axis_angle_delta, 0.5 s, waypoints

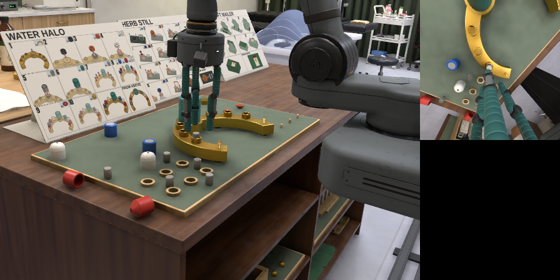R 478 64 107, 0 1 -100, -21 -98 -1, 41. Base. Camera -78 850 426, 52 -78 -35, -82 -56 4

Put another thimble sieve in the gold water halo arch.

position: -3.0 4.0 -3.4; rotation: -0.01 0.02 1.00 13.5
